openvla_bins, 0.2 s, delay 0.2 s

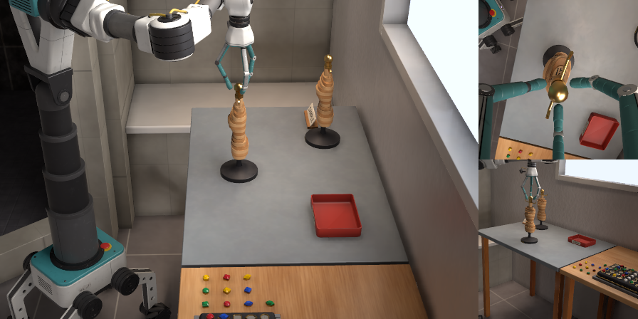R 0 -221 2132, -1 84 55, 98 11 -16, 40, tips 0 -27 199, 23 13 199, -23 13 199. Base. Camera 1285, 0 -84 -54

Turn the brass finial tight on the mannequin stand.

121 109 123 128 128 128 60 128 128 128 128 128 128 128 128 128 128 128 128
